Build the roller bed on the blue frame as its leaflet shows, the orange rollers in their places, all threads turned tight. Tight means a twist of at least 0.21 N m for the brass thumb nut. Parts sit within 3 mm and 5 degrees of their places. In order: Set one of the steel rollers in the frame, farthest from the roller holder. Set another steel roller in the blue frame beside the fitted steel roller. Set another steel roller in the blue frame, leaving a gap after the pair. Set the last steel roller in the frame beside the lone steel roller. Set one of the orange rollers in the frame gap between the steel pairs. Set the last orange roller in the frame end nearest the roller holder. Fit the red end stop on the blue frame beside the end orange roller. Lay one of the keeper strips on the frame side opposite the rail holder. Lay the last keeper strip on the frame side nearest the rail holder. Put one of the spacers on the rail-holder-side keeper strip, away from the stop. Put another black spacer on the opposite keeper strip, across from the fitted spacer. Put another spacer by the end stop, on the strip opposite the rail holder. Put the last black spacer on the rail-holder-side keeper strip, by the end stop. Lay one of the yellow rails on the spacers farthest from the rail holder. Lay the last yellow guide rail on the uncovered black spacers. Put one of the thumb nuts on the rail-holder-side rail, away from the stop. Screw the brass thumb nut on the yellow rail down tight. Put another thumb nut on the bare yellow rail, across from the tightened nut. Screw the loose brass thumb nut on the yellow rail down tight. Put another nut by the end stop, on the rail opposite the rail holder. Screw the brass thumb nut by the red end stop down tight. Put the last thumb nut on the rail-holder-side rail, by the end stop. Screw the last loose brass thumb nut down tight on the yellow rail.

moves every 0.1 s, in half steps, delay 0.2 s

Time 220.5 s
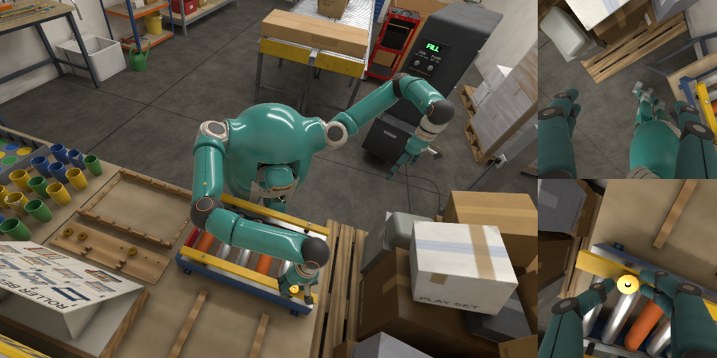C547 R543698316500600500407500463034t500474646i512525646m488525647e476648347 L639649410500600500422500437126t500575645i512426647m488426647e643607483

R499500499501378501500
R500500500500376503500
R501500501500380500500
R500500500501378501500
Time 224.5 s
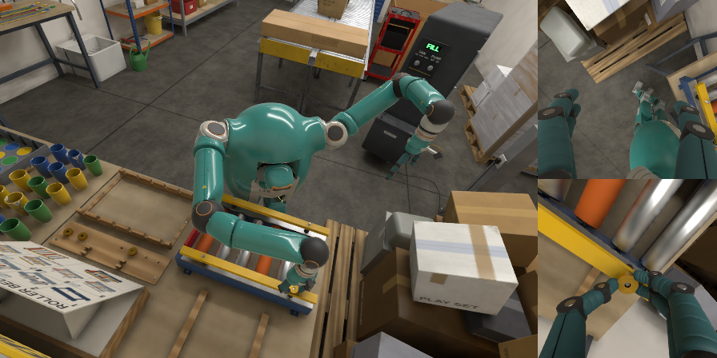C547 R543698317500600500599500516021t500479645i512516645m488518646e477653347 L639649410500600500422500437126t500575645i512426647m488426647e644607483

R501500499501388501500t500498499i500505500m500505500
R500500500501378501500t500498499
R500502500501378501500i500502500
R500500500501380501500t500499500i500503501m500502500
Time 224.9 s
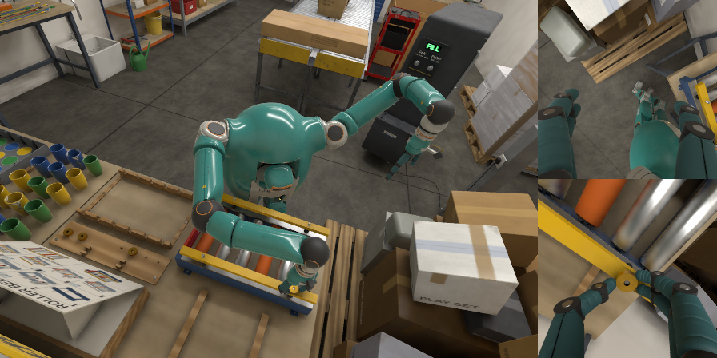C547 R543698316500600500581500558028t500476645i512520645m488522646e477652347 L639649410500600500422500437126t500575645i512426647m488426647e644607483

R500500500501380501500t500499501i500503501
R500500500499378501500
R500500500499378501500
R500500500501380501500
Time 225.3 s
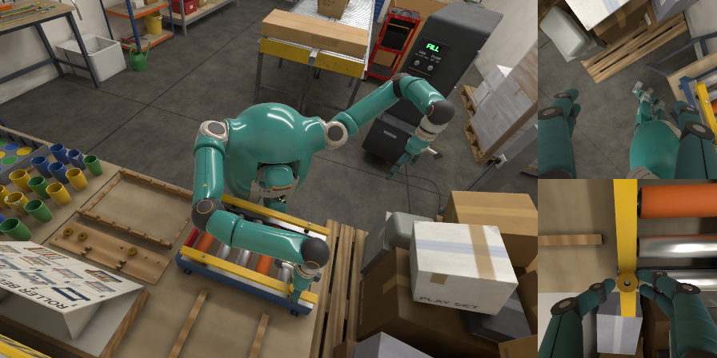C547 R543698316500600500506500600032t500474645i512523646m488524646e476650347 L639649410500600500422500437126t500575645i512426647m488426647e644607483

R500500500501380501500i500501500
R500500500501378501500
R499500501501378501500
R500500500501378501500
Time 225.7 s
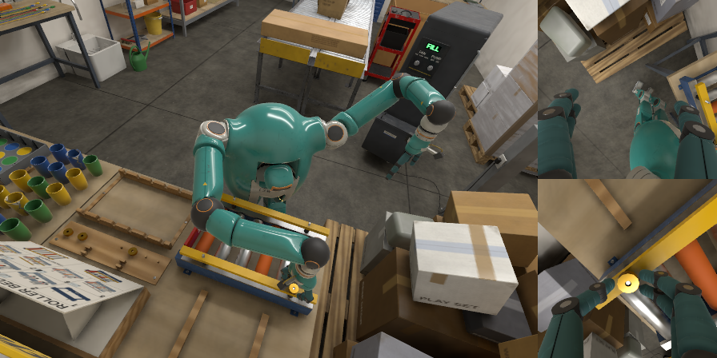C547 R543698316500600500426500568033t500474646i512524646m488525646e476649347 L639649410500600500422500437126t500575645i512426647m488426647e644607483

R499500499500378500500
R500500500500378500500
R500500500501380501500
R500498500501380501500
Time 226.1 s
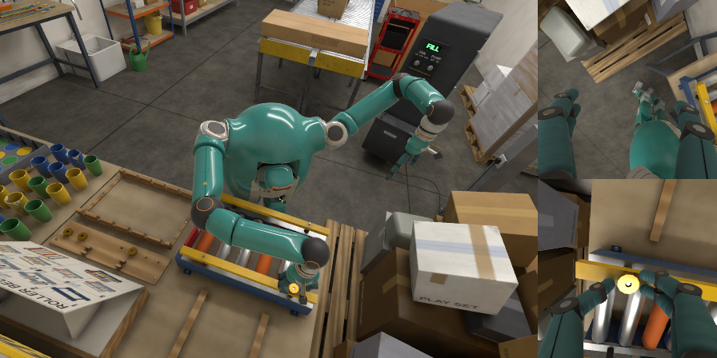C547 R543698316500600500401500485033t500474646i512525646m488525646e476649347 L639649410500600500422500437126t500575645i512426647m488426647e644607483

R500500500500378500500
R500500500500378500500
R500500500500378503500
R500500500500378503500t500505500i500497501m500497501
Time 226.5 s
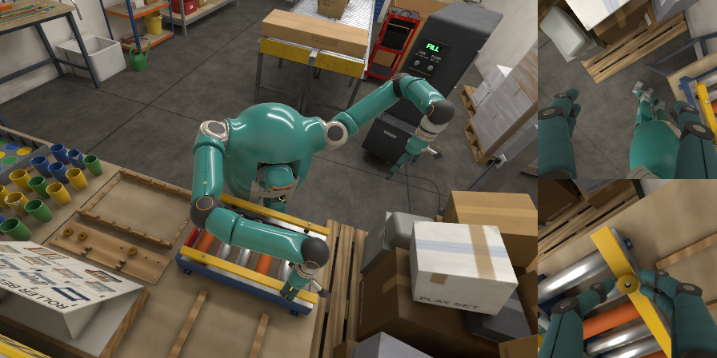C547 R543698316500600500449500414033t500474646i512525646m488525646e476648347 L639649410500600500422500437126t500575645i512426647m488426647e644607483

R500500500501378501500i500496500m500496500
R500500500501378501500t500505500i500496500m500495500
R500500500501378501500t500501500i500495500m500494500
R499500499501396501500i500495500m500495500
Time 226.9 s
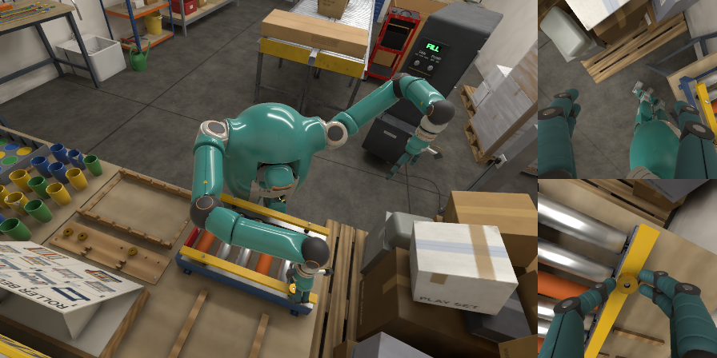C547 R543698316500600500536500407028t500477646i512522647m488522647e476647347 L639649410500600500422500437126t500575645i512426647m488426647e644607483

R499500499500478500500i500495500m500495500
R500500500499568499500i500495500m500500499e500508500
R500500500499612499500i500495500m500501500
R500500500499622499500t500508497i500496498m500495498
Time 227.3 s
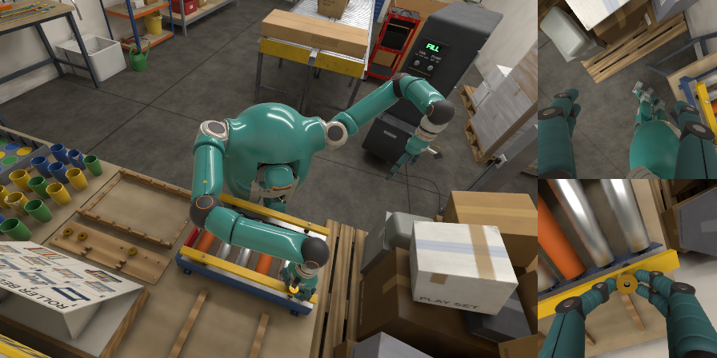C547 R543698316500600499570499428023t500477646i512517647m488518647e476648347 L639649410500600500422500437126t500575645i512426647m488426647e644607483

R499502499499622499500t500520492i500488495m500485495
R500500500500624497500t500524489i500484493m500481493
R500500500500622497500t500523490
R500500500499624499500m500484494
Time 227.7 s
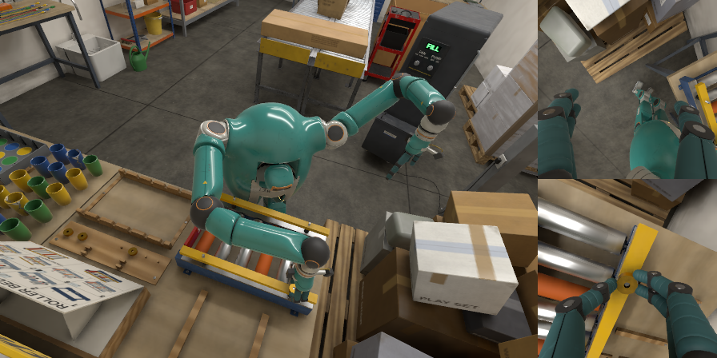C547 R543698316500600499489499401019t500479645i512515646m488516646e476648347 L639649410500600500422500437126t500575645i512426647m488426647e644607483

R500498500500622500500t500521491
R500498500500622497500t500523490i500483493m500482493
R500498500500622497500t500521491i500484493m500484493
R500498500499622499500
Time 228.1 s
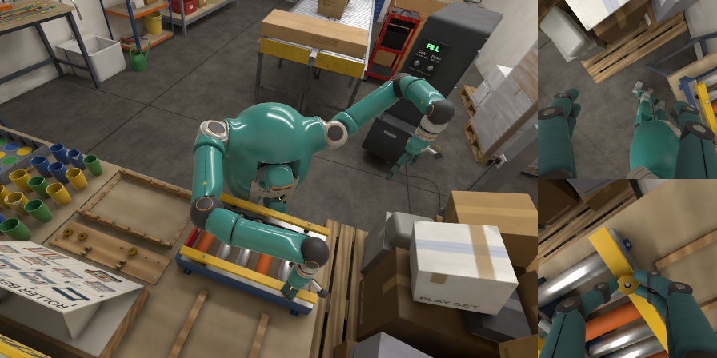C547 R543698316500600500415499447018t500480645i512515646m488516646e476649347 L639649410500600500422500437126t500575645i512426647m488426647e644607483

R501498501499624499500
R501498501499622499500e501510499
R501498501500622497500t500522490i500483493m500482493
R501498501500622497500t500525488i500481491m500480492
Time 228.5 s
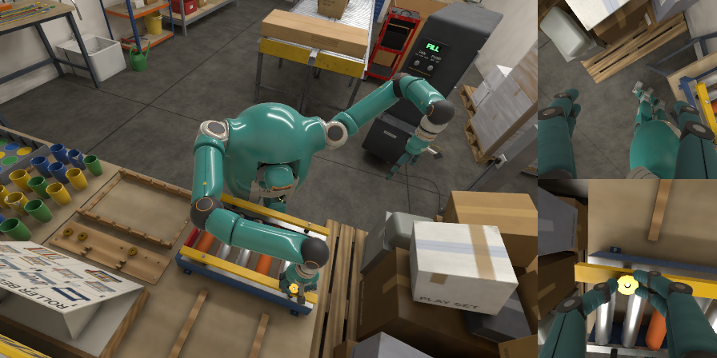C547 R542698316500600499406500534018t500480645i512515646m488516646e476650347 L639649410500600500422500437126t500575645i512426647m488426647e644607483

R503498500499622499500t500528486i500479490m500478491
R503498500499622499500t500529485i500478489m500477490
R503498500499624499500
R503498500499622499500
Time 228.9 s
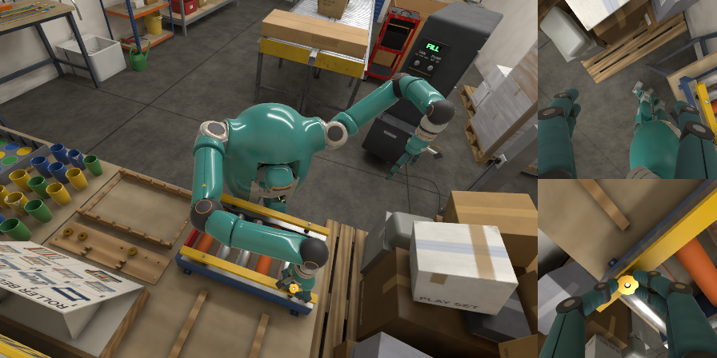C547 R542698316500600500468500595018t500481645i512515646m488516646e476651347 L639649410500600500422500437126t500575645i512426647m488426647e643607483

R503498500499624499500
R503498500499622499500
R504498499499612499500
R504498499499598499500
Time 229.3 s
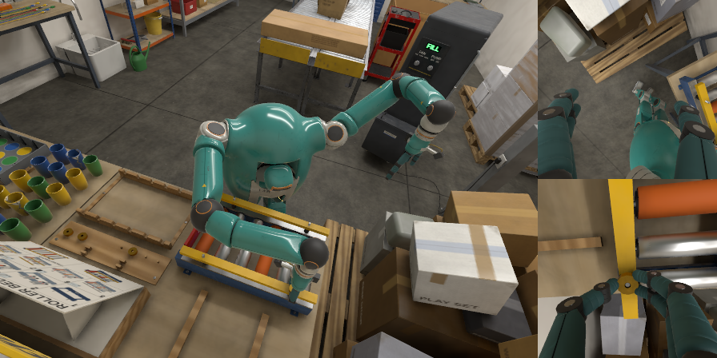C547 R542699316500600500553500584018t500480645i512515646m488516646e476652347 L639649410500600500422500437126t500575645i512426647m488426647e644607483

R504496499499570499500
R501500499500492500500
hold
hold
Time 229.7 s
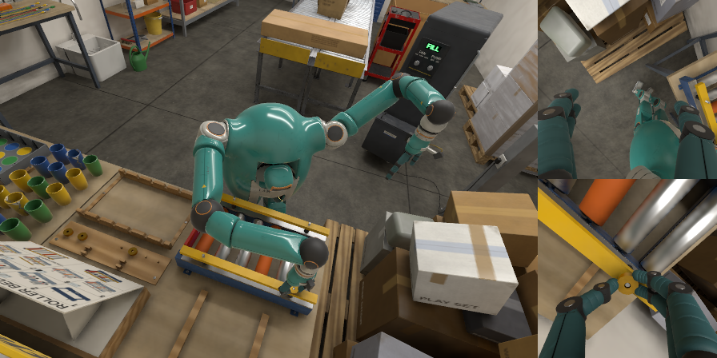C547 R542699317500600500590500543018t500480645i512515646m488516646e476652347 L639649410500600500422500437126t500575645i512426647m488426647e644607483

hold
hold
R500500500500512500500
R500500500500522500500
R500500500500526500500
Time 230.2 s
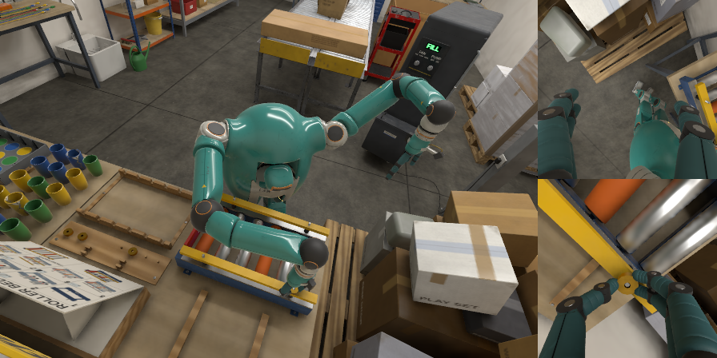C547 R542699317500600500585500553018t500480645i512515646m488516646e476652347 L639649410500600500422500437126t500575645i512426647m488426647e644607483

R501500499499528501500
R501500499499530501500
R500500500500496500500
hold
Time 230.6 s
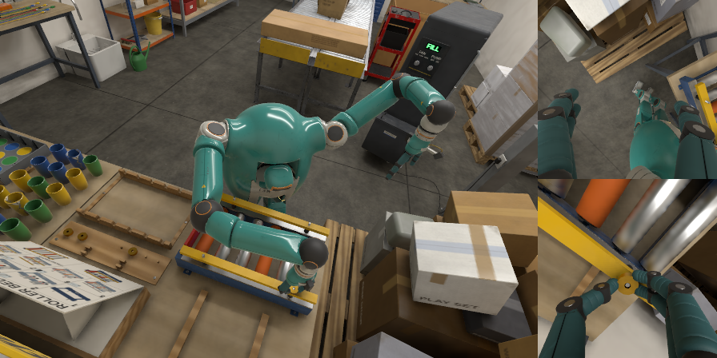C547 R542699317500600500593500536018t500480645i512514645m488516646e476652347 L639649410500600500422500437126t500575645i512426647m488426647e644607483

hold
hold
hold
Rt500522490i500484493m500482492
Rt500508497i500494498m500494498
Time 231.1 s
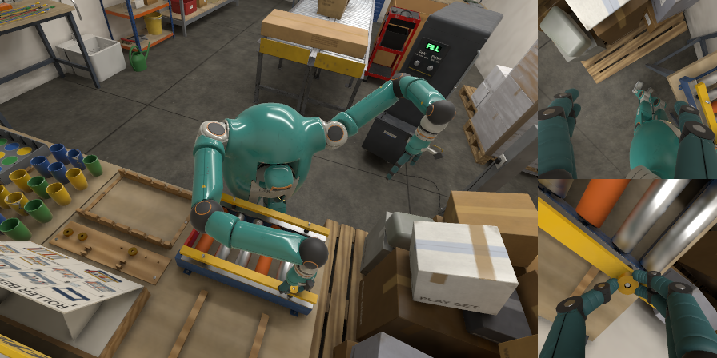C547 R542699317500600500591500540019t500479645i512515646m488517646e476652347 L639649410500600500422500437126t500575645i512426647m488426647e644607483

Rt500499500i500501500m500501500
Rt500498500i500502500m500502500
Rt500497500i500503500m500503500
R500500500500500500500t500497500i500504500m500504500
Rt500494500i500509500m500508500
Rt500496500i500510500
Rt500498500i500507500m500505500
Ri500503500
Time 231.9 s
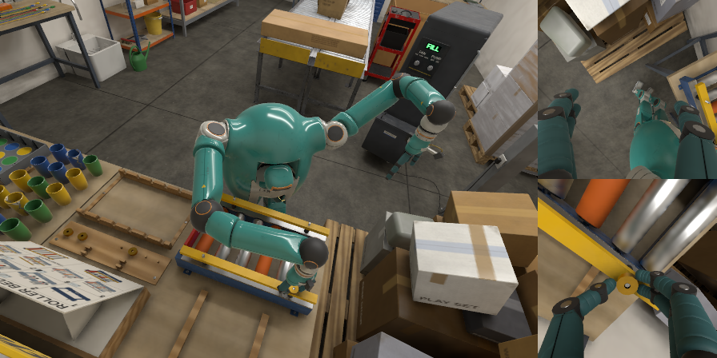C547 R542699317500600500592500540031t500474645i512522646m488523646e476652347 L639649410500600500422500437126t500575645i512426647m488426647e644607483

Ri500500501
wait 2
R500472500
R492446503500498500500e494460500
R459442511500488500500e453446499
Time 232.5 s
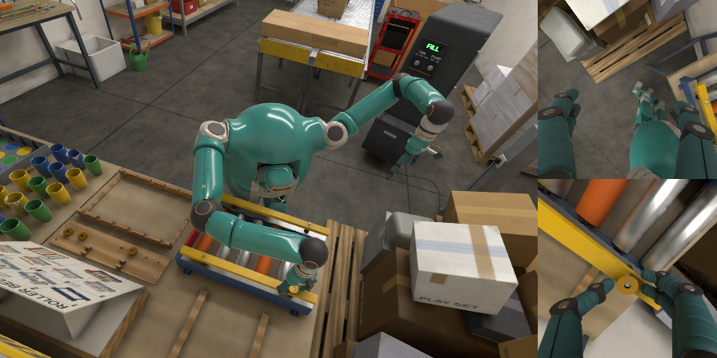C547 R542698317500600500592500540036t500473645i512526647m488526646e476651347 L639649410500600500422500437126t500575645i512426647m488426647e644607483

R421460521500478500500e414460500
R390480530503470500500
R376492533503464500500
R372500534501462501500
